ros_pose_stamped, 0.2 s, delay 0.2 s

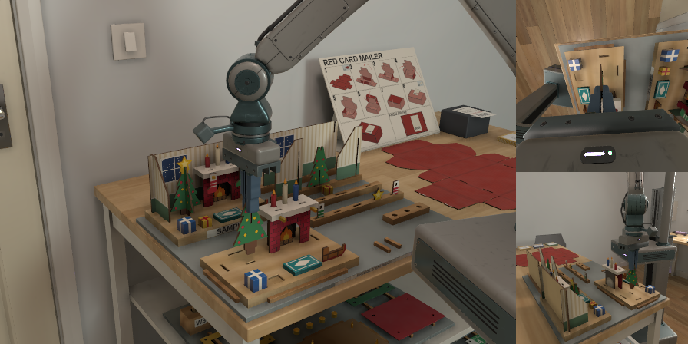R 287 474 143, 0 0 -100, 95 31 0, 3. Camera -577 711 549, 90 -26 -36, -27 -96 1
pose: {position: {x: 0.2872, y: 0.4744, z: 0.1432}, orientation: {x: -0.586, y: -0.811, z: 0.001, w: 0.001}}
gripper: {position: 0.0030}

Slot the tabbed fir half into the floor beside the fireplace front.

pose: {position: {x: 0.2876, y: 0.4743, z: 0.1257}, orientation: {x: -0.585, y: -0.811, z: 0.000, w: 0.001}}
gripper: {position: 0.0004}
